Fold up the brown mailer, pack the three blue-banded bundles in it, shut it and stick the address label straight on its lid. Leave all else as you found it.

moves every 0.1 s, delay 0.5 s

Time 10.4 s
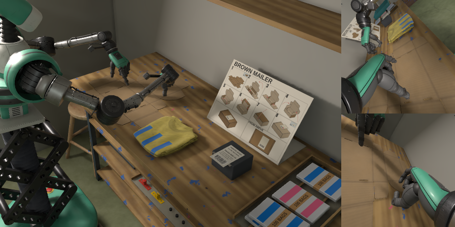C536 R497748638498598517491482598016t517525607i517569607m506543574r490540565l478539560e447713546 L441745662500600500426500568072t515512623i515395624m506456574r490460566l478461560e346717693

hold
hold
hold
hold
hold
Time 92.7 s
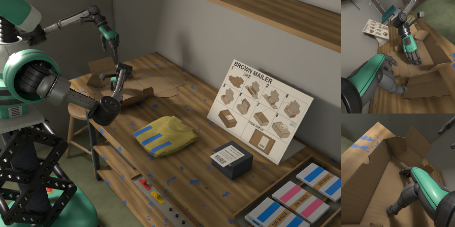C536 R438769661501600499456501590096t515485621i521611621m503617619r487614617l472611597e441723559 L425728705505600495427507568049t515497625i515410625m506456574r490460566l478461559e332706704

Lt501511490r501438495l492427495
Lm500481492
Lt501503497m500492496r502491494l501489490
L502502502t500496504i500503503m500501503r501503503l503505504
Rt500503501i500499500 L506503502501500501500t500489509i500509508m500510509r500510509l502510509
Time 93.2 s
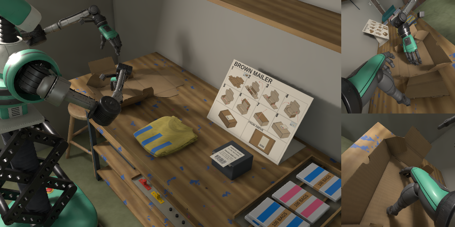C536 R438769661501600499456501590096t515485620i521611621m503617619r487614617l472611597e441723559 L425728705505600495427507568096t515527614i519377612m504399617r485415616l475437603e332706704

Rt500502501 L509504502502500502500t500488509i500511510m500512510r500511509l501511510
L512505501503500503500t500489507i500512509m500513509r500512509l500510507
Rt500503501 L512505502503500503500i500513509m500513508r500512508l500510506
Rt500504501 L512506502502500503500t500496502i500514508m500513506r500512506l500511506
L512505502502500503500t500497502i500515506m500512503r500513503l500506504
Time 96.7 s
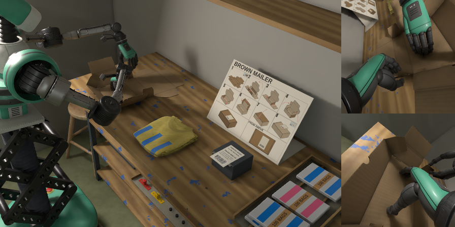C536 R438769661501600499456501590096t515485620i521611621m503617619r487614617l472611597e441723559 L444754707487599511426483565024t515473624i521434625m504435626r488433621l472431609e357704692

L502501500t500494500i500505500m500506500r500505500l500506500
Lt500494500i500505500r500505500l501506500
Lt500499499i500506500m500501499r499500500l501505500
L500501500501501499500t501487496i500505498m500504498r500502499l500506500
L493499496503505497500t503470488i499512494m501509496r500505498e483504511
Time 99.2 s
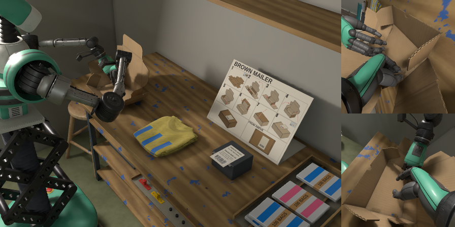C536 R439749656503600495455506589037t516535625i520581629m504593626r487601622l472601604e445717557 L427763694525591534447483583000t516460623i520448625m502451624r488451619l473451610e323716701

Rt500510500i500489500m500495500r500488500l500488500
Rt500511500i500495500m500496500r500488500l500489500
R501501502t500512500i500495500m500498500r500495500l500495500
Rt500511500r500495500l500495500 L500506503
R501501500t500511499i500492499m500496499 Lt504461477i499522488r500501500
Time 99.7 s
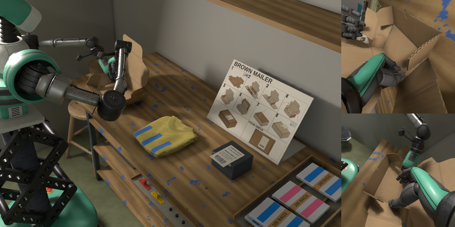C536 R440736643504600493451508587060t515503625i521580625m504577625r487586622l472588609e448711550 L427763694525591534447483583000t516460623i520448625m502451624r488451619l473451610e323716701

Rt499500500i500499500m499500500r500499500l500499500
R501500501t500501500r500499500l500499500 L501501501500500500500
Rt501516496i500494498m500497499
Rt503533489i499485495m501492497 L500502501
Rt504538484i499481494m501489497
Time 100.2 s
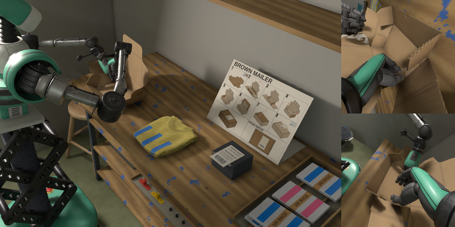C536 R440736643504600493450508586036t515520625i521571626m504571625r487573622l472575609e448710548 L427763694525591534447483583000t516460623i520448625m502451624r488451619l473451610e323716701

Rt503525488i500488496m500493498
Rt498476509i501511504m500506503r500498500l500498500
Rt498471509i501513503m500511503r501500500l501500500
Rr500501500
Rr500501500l500501500
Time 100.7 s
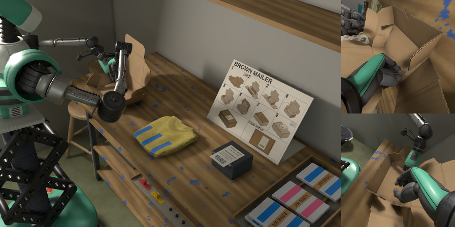C536 R440736643504600493450508586002t517544618i520558622m504565623r487572622l472573609e448710548 L427762694526590534447484583000t517460623i521447625m502451624r488452620l473451610e322716701

hold
hold
R500502501 L499507501499500502500
R500503500 L498512502499499504500
R500506485500498500500 L498513502
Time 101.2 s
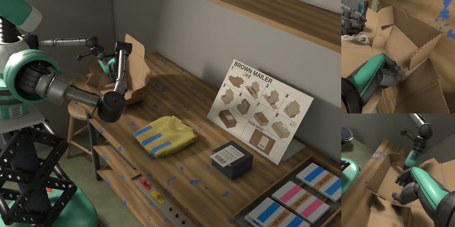C536 R440736643504600493450508587031t515524624i521570625m504571625r488572622l473573609e448710548 L427762694525590534447484583000t516460623i521447625m502451624r488452620l473451610e322716701

R501508467499496500500
R501507469
R501503485
hold
R500500502 Lt502462477m503511494r500501500
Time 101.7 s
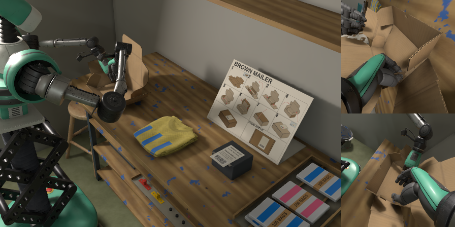C536 R440737642504600493450508586034t515523624i521571625m504571625r488572622l472573609e448711548 L427763694524591534447483583000t517460623i521447625m502451624r488452620l473451610e323717701

hold
hold
hold
R500510500500499500500
R498521500
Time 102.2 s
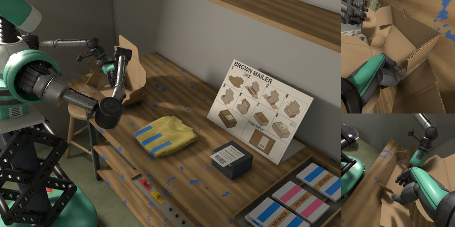C536 R440739633505600493447509585034t515523624i521571625m504571625r488572622l472573609e447710538 L427764693523591534447483583000t517460623i521447625m502451624r488452620l473451610e323717701

R497527499
R497525499
R498523499
R498521499t500502500i500497500m500498500r500497500l500497500
R499514500t500505500i500495500m500495500r500495500l500495500
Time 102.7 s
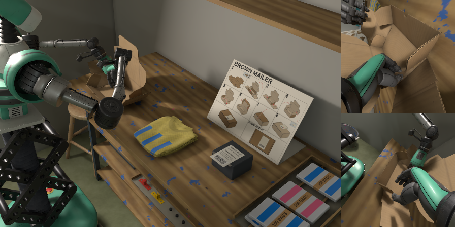C536 R440741633505600493447509584034t515523624i521571625m504571625r488572622l472573609e447711538 L427764694523591534447483583000t517460623i521447625m504451624r488452620l473451610e323717701

Rr500495500l500495500
R500501501t500504500i500495500m500495500r500495500l500495500
Rt500503500i500495500m500495500r500495500l500495500
Rt500503500i500495500m500495500r500495500l501495500
Rt500503500i500495500m500495500r500495500l501494500
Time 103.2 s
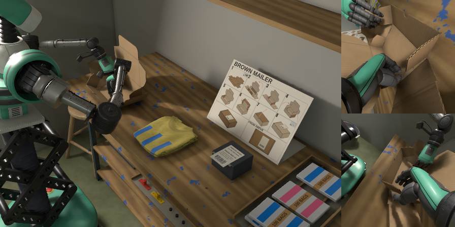C536 R438753632505600492447509584031t515523624i521570625m504570625r488570622l472572609e445715535 L427764694523591534447483583000t517460623i521447625m504451624r488452620l473451610e323717701

Rt500504500i500495500m500495500r500495500l500495500
Rt500504500i500495500m500495500r500495500l500495500
Rt500504500i500495500m500495500r500495500l500495500
Rt500504500i500494500m500495500r500495500l500495500
Rt500504500i500494500m500495500r500495500l500495500
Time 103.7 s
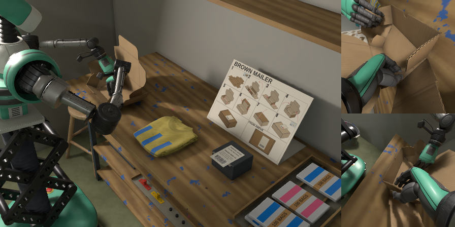C536 R438753632505600493447509584018t515529624i521562625m504562625r488562622l472564609e445715535 L427764694523591534447483583000t517460623i521447625m504451624r488452620l473451610e323717701

Rt500504500m500495500r500496500
Rt500501500i499498499m499500500r500496500l500497500
Rt502516494i499490496m500497498r500495500l500496500
Rt504531484i498482491m500493495
Rt506540476i498476487m501490494
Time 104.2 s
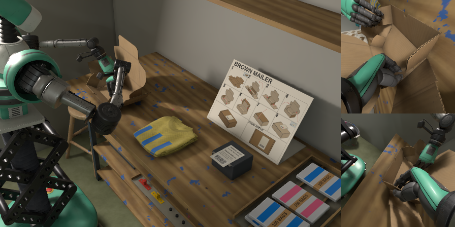C536 R438753632505600493447509584004t515535624i521554626m504554625r488554622l472555609e445715535 L427764694523591534447483583000t517460623i521447625m504451624r488452620l473451610e323717701

R500500501t505538478r501492496
Rt505538478i498475487m501490495
R500500502i498475487r502492496
hold
hold
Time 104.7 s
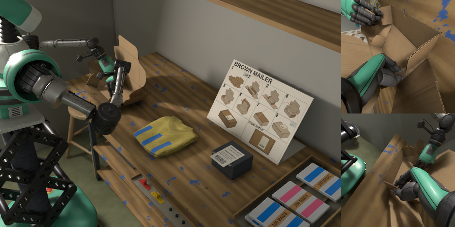C536 R438753632505600493447509584000t516539623i521552626m504551624r487549623l472550609e445715535 L427764694523591534447483583000t517460623i521447625m504451624r488452620l473451610e323717701

R500500501
hold
R502500502
R508502506498500503500
R516505511496501506500
R520508514494501508500
R521512514494501508500
R520516512495501507500
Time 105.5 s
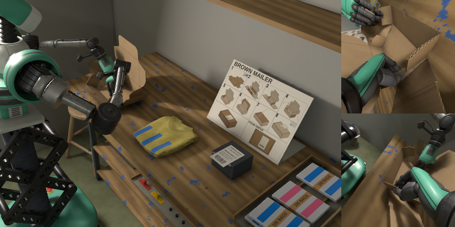C536 R438753632505600493446509584000t515539623i521551625m504550624r487548622l472549609e445715536 L427764694523591534447483583000t517460623i521447625m504451624r488452620l473451610e323717701

R518519510495501506500 L500505503500500501500
R515522509496501504500 L499507502503501496500t502462478m501511495r500502499
R514523507497501502500 L498508502507502490500
R511521503497501501500 L498509501509502486500
R508519499 L499509501510502485500
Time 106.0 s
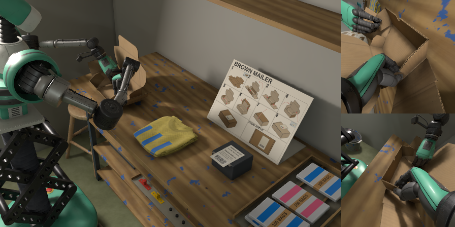C536 R444754637494599487446508584000t515539623i521551625m504550624r487547622l472549609e445716544 L427764694523591534447483583000t517460623i521447625m504451624r488452620l473451610e323717701

L499510500510502485500
L499511499510502485500t505461477
L498514498511502484500
L498516499511502482500
L498518498512501481500
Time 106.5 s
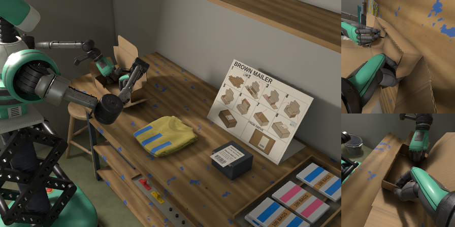C536 R449758641488598483446508584000t515539623i521550625m504552625r489542619l484543605e445717553 L426764694535584540447483583000t516460623i521447625m502450625r488452620l473451610e317718701

Rt504530485i498483491m501491495r500499500l497501501 L497521499511500482500
Rt501511496i499494497m500497498r500501501l505496498 L496521498508499488500
Rt500499500i500501500m500501500r500502501l508496497 L496521497
Rt501499500i500501500m500501500r500503500l505498498
Rt501499500i500502500m500502500r499504501l501500499 L498520499502497498500
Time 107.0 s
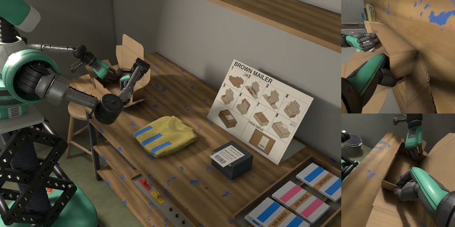C536 R450758641488598483447508584000t514539623i521550625m504552625r489543619l477546608e445717553 L426763694557566549448483584000t516459623i521446625m502450626r488452620l473451610e307718701

Rt501498500i500502500m500502500r499505501l500502500
Rt501494500i500507500m500506500r499509502l500506500
Rt501489501i500515500m500512500r499523502l498517502
Rt500488501i500517500m501514499r499530502l497520502
Rt500493501i500510500m501514499r500524501
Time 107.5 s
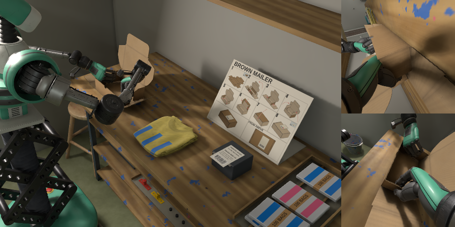C536 R451761641487598482447509584001t514537623i521552625m504554625r489542619l479545607e445717553 L427763694568552552448483584000t513459623i521446625m501450626r488452620l473451610e302718700

Rm501509499r501519500l497509501
Rt500499500m500501501r500501501l498507501
Ri500499500m500496501r500495501l498505500
Rr499492501
Rr500496500
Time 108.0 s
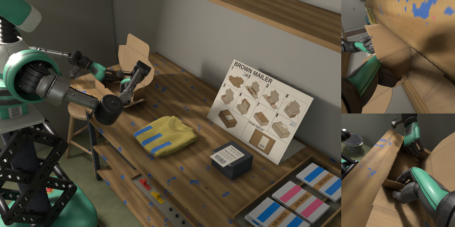C536 R450762640487597482447509584024t515527624i521567625m504567625r487563620l476560608e445718553 L427763694568551552449483584000t513459623i521446625m501450626r487451620l473451610e302718700

hold
R501498501
R501482501
R503465500501500500500t500503500i500497500m500497500r500497500l500497500
R507457494505502501500t501504500i500498500m500499500r500495500l500495500e508486486
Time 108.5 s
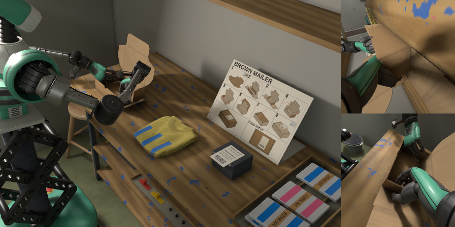C536 R450762640487597481447509584031t515524624i521569625m504571625r488572622l473572609e445718553 L427763694568551552449483584000t513459623i521446625m501450626r487451620l473451610e302718700

R512460486510504502500t502518496i499491498m500495499
R519467475517506503500t500501500i500499500m500499500
R525472466523508504500t501511497i500493499m500496499
R528477461527510505500t499493502i500502501m500499501
R528478460527510505500t500503499i500498499m500498499
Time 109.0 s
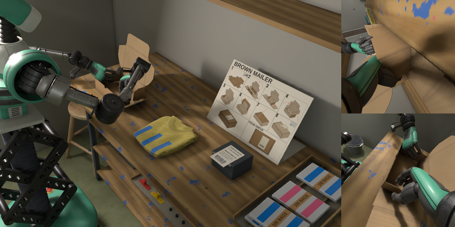C536 R450755640487598482447509584029t515525624i521569625m504569625r488570622l472572609e446716553 L427763694568551552449483584000t513459623i521446625m501450626r487451620l473451610e302718700

R527484463526509505500t499493502i500503501m500500501
R525491466525509505500e477495455
R519507473523508506500e477503467
R514521479520507507500e478513480
R511532483518505507500t500499500
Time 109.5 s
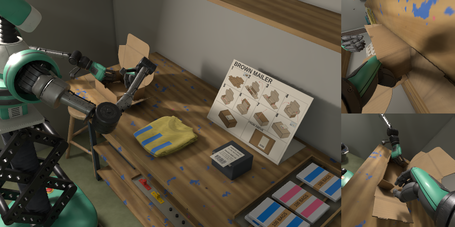C536 R458738628483597514456479587013t516536623i521562625m504565625r488566622l472567609e444713530 L427763694568551552449483584000t513459623i521446625m501450626r487451620l473451610e302718700

R512534483516504507500
R512539482513503505500
R512542483510501504500
R506538492506500503500
R500529502503500502500e497513512
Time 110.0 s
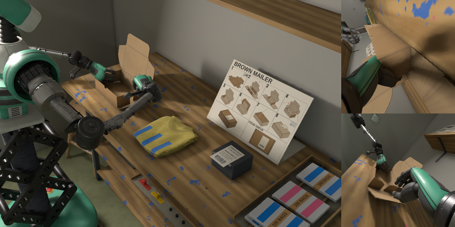C536 R468735615480581555471442576021t515529625i521565626m504565626r488566622l472567609e433713510 L427763694568551552448483584000t513459623i521446625m501450626r487451620l473451610e302718700

R498516506501500501500e499505506
hold
hold
hold
hold
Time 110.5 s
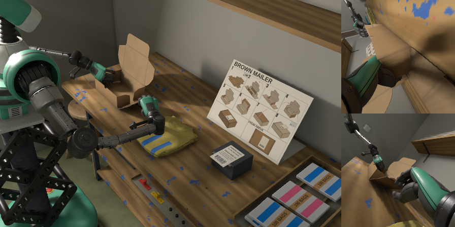C536 R473752607476565572479424562021t515529625i521565626m504565626r488566622l472567609e425726513 L427763694568551552449483584000t513459623i521446625m501450626r487451620l473451610e302718700

hold
hold
R502502502
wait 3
L497520500499496502500
L497520499497495506500
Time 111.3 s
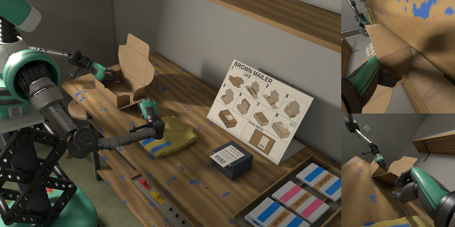C536 R472756608476564573480423561021t515529625i521565626m504565626r488566622l472567609e425728515 L427763694568551552449483584000t513459623i521446625m501450626r487451620l473451610e302718700

L497520499496495508500
L496520499496495508500
L496519499
hold
L496519499500497501500
hold
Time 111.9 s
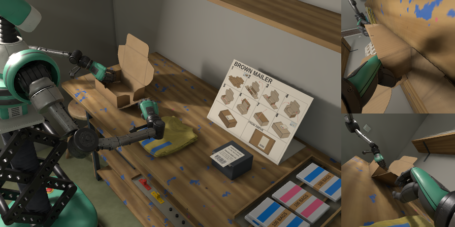C536 R472756609476564573480423561021t515529625i521565626m504565626r488566622l472567609e425728515 L426763694566555552448483584000t513459623i521446625m501450626r488452620l473451610e303718700

hold
R515492503498494499500t500498500i500502500m500502500r500502500l500502500
R525482506495489498500t500494500i500506500m500506500r500506500l500506500
R516466514492491496500
R495458522489496495500
R483455527484498491500
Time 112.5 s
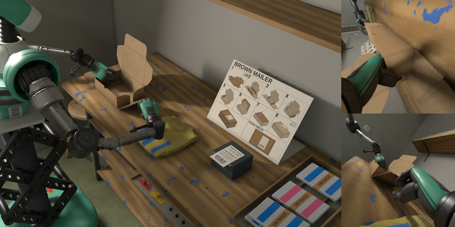C536 R472756609476564573480423561021t515529625i521565626m504565626r488566622l472567609e425728515 L426763694561561551448483584000t513459623i521445625m501450626r488452620l473451610e304718700

R482459530481498487500
R484466533479498484500
R484473535479497482500
R484486540480496480500
R484500546483495477500e520490538
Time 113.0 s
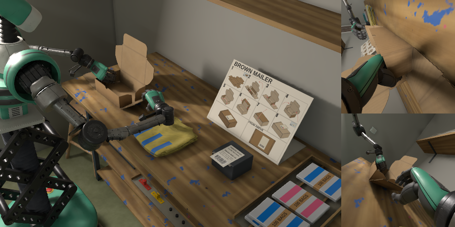C536 R476745613472572563470431566032t515523625i521570626m504571626r488571622l472573609e434723520 L426763693561561551447483583000t514458622i521445626m502450625r488452620l473451610e304718700

R483509550484494476500e517493545
R484513549486494476500
R488520541489495479500
R493531529492495483500
R499540517495496487500
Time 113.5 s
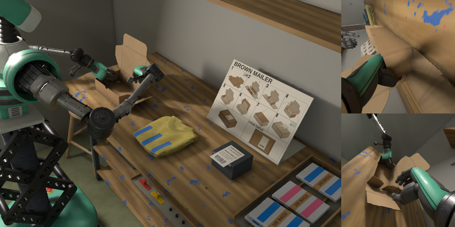C536 R468731627493594533453468582033t515523625i521571626m504571626r488571622l472573609e443711525 L426763693561561551447483583000t514458622i521445626m502450625r488452620l473451610e304718700

R502544510498496491500
R503542505
R503534503500499498500t500504500i500496500m500496500r500497500l500497500
R502520503t500506500i500494500m500494500r500495500l500495500
R501509502t500506500i500494500m500494500r500495500l500495500
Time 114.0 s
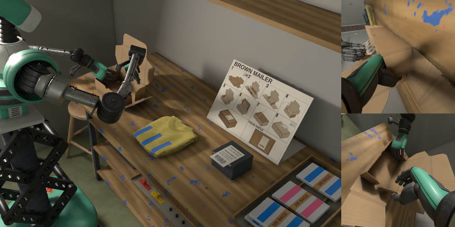C536 R463739647527595512441507580033t515523625i521571626m504571626r488571622l472573609e449710546 L426763693561561551447483583000t514458622i521445626m502450625r488452620l473451610e304719700

Rt500505500i500494500m500494500r500495500l500495500
Rt500505500i500494500m500494500r500495500l500495500
Rt500504500i500494500m500494500r500495500l500495500
Rt500505500i500494500m500494500r500495500l500495500
Rt500505500i500494500m500494500r500495500l500495500
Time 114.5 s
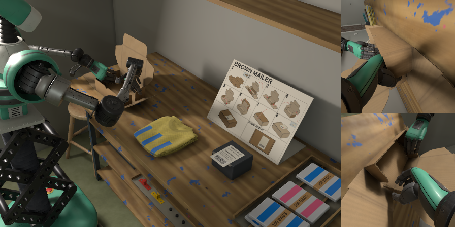C536 R464756650535593511439514578027t515526625i521567626m504568626r488569622l472570609e446715548 L426763693561561551447483583000t514458622i521445626m502450625r488452620l473451610e304718700

Rt500505500i500493500m500494500r500495500l500495500
Rt500505499i500494499m500494499r500495500l500495500
Rt500506500r500495500l500495500
R501501502t501509497i500494498m500497498r500492500l501492500
Rt503525489i499487494m500493496r500492500l501493500
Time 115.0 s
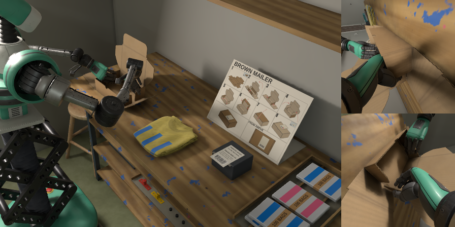C536 R464757650535593511439514578010t515533625i521558626m504558626r488561622l472563609e446716548 L426763693561561551447483583000t514458622i521445626m502450625r488452620l473451610e304718700

R501501502t505538478i498479489m500489493r501494497
R501501502t506541475i497477488m501488493r501492496
Ri497476488m502487494
Rr501493497
Ri497475487m498488493
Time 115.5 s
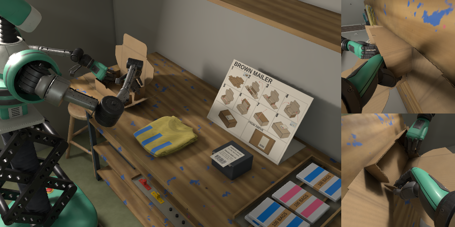C536 R464757650535593511439514578000t515537625i521552626m504553626r488553622l472554609e446716548 L426763693561561551447483583000t514458622i521445626m502450625r488452620l473451610e304718700

Rm496488493r502493497
hold
hold
L498517501t506465480i498523489m503511494r501501500
L498515501t505472486i499519492m503509495
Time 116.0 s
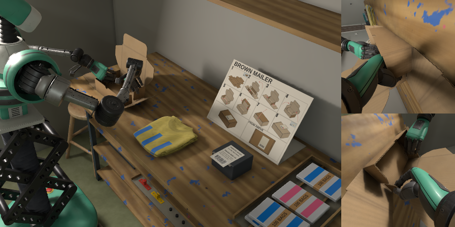C536 R464757650535593511439514578000t516540624i521551626m509552625r487551622l473549609e446716548 L426763693561561551447483583000t514458622i521445626m502450625r488452620l473451610e304719700

Lt504479491i499514494m503507496r500500501
Lt503487495i501511496m503505497r500499501
L498514501t504490497i504509497m502505497
Lt503493498i501508497m501505498
Lt503494499i500507498m501504499
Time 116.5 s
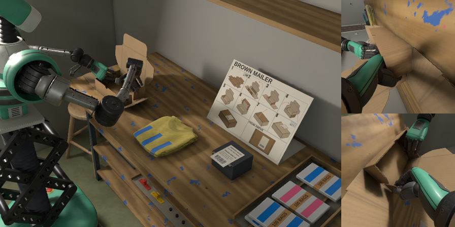C536 R463757650535593511438514578000t515539624i522551626m503551625r487551622l473549609e446716548 L426763693560561551447483583000t514458622i521445626m501450625r488452620l473451610e304719700

Lt503494499i500506498
Rm502489494r501492496 L498512500t504494499i500504499
Lm500502499
Lt505494499
Li500503499
